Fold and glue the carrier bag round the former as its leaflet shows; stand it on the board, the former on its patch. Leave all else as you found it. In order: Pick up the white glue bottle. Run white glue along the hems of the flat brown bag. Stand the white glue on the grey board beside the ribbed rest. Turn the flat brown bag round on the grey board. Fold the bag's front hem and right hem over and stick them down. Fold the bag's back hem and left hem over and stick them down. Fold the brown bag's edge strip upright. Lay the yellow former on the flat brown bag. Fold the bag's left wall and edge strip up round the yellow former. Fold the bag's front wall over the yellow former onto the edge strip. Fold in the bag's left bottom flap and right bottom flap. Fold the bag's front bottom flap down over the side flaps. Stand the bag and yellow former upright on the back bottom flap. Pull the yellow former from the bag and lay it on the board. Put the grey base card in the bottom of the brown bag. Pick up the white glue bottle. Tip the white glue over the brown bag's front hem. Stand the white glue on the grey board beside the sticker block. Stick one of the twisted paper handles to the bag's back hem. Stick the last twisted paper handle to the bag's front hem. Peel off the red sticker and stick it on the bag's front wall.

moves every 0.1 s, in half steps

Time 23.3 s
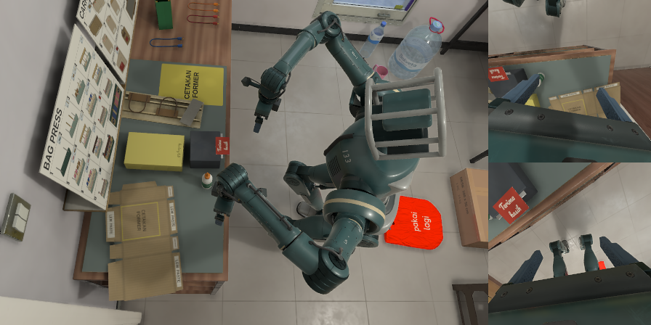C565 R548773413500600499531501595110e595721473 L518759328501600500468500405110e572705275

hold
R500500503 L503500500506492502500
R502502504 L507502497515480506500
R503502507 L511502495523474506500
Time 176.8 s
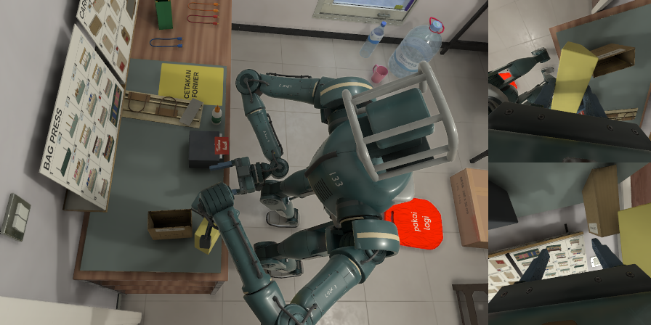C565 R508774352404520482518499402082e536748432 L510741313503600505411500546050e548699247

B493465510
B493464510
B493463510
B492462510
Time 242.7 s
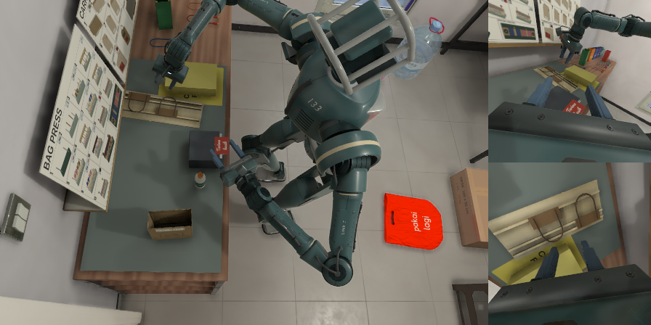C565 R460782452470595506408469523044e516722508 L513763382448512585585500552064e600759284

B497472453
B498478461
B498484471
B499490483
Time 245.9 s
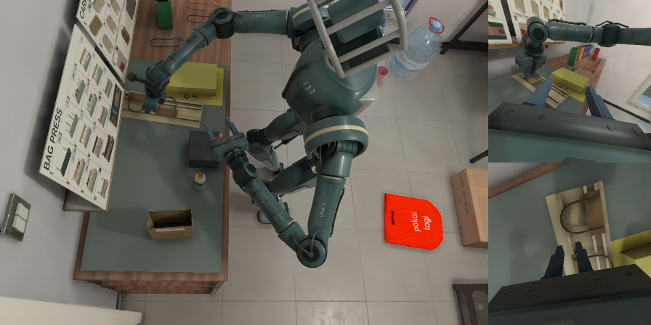C565 R446801431474597502511501599023e510739485 L509763401458512590590500543064e582758296

L500500500
hold
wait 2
R502516501e500500500
R504534501
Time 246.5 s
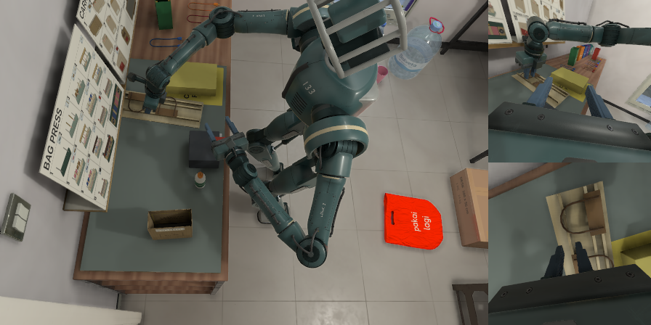C565 R446802431474597502511501599023e511739485 L509763401458513590590500543064e582758295

R504542501500498500500
R503538500
R503524500
hold
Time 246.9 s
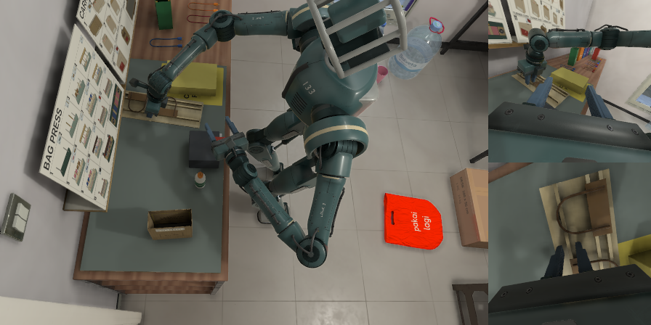C565 R446809431474597502510501599023e511742485 L509763401458513590590500543064e582758295

hold
R500500500500500500495
hold
R500500500500500500495
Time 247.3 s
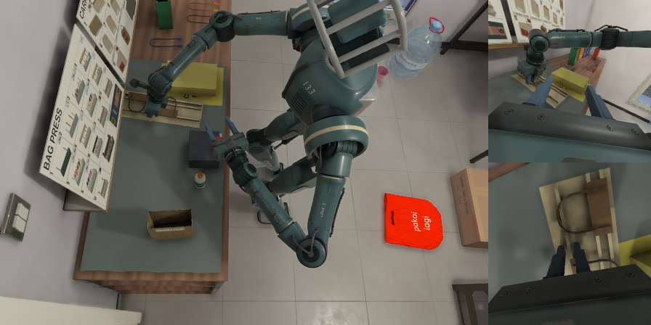C565 R447810431474596502510501599018e511742485 L509763401458513590590500543064e582758295

hold
R500500500500500500496
hold
R500500500500500500497
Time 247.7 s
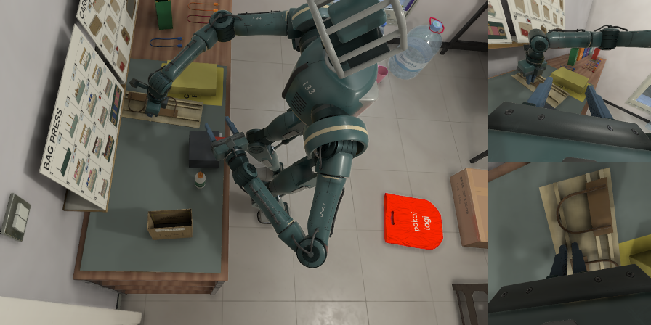C565 R447810431474596502510501599011e511742485 L509763401458513590590500543064e582758295

hold
R500500500500500500497
hold
hold
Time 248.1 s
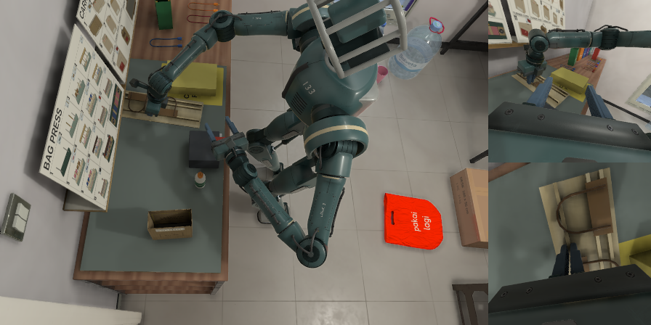C565 R447810431474596502510501599005e511742485 L509763401458513590590500543064e582758295

R500500500500500500505
hold
hold
hold
hold
